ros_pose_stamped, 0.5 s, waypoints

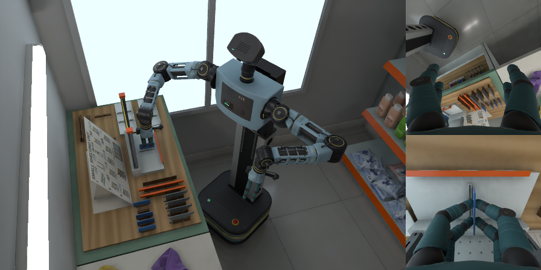R 444 -328 90, 7 0 -100, 48 87 4, 0, tips 18 -5 130, 19 8 130, -19 8 130, -19 -5 130. L 357 312 248, 7 -12 -99, 87 49 0, 112, tips 19 66 131, 19 -66 131, -19 -66 131, -19 66 131. Base. Camera 1224 806 1611, -50 -46 -73, -69 72 2
right_pose: {position: {x: 0.4436, y: -0.3277, z: 0.0900}, orientation: {x: 0.250, y: 0.968, z: 0.010, w: 0.035}}
right_gripper: {position: 0.0000}
right_thumb: {thumb_x: 0.0184, thumb_y: -0.0050, thumb_z: 0.1304}
right_index: {index_x: 0.0186, index_y: 0.0082, index_z: 0.1304}
right_middle: {middle_x: -0.0186, middle_y: 0.0077, middle_z: 0.1300}
right_ring: {ring_x: -0.0186, ring_y: -0.0054, ring_z: 0.1302}
left_pose: {position: {x: 0.3574, y: 0.3117, z: 0.2479}, orientation: {x: 0.504, y: 0.861, z: -0.034, w: 0.060}}
left_gripper: {position: 0.1117}
left_thumb: {thumb_x: 0.0188, thumb_y: 0.0662, thumb_z: 0.1313}
left_index: {index_x: 0.0186, index_y: -0.0664, index_z: 0.1310}
left_middle: {middle_x: -0.0186, middle_y: -0.0661, middle_z: 0.1313}
left_ring: {ring_x: -0.0186, ring_y: 0.0657, ring_z: 0.1313}
base: {forward: 0.0000, left: 0.0000, turn_left: 0.000}

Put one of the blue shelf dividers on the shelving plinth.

right_pose: {position: {x: 0.4410, y: -0.3320, z: 0.0815}, orientation: {x: 0.255, y: 0.966, z: 0.008, w: 0.031}}
right_thumb: {thumb_x: 0.0184, thumb_y: 0.0091, thumb_z: 0.1233}
right_index: {index_x: 0.0186, index_y: -0.0162, index_z: 0.1161}
right_middle: {middle_x: -0.0186, middle_y: -0.0151, middle_z: 0.1162}
right_ring: {ring_x: -0.0186, ring_y: 0.0163, ring_z: 0.1165}
left_pose: {position: {x: 0.3577, y: 0.3125, z: 0.2476}, orientation: {x: 0.504, y: 0.861, z: -0.033, w: 0.060}}
left_thumb: {thumb_x: 0.0187, thumb_y: 0.0661, thumb_z: 0.1314}
left_index: {index_x: 0.0186, index_y: -0.0656, index_z: 0.1313}
left_middle: {middle_x: -0.0186, middle_y: -0.0660, middle_z: 0.1316}
left_ring: {ring_x: -0.0186, ring_y: 0.0660, ring_z: 0.1314}
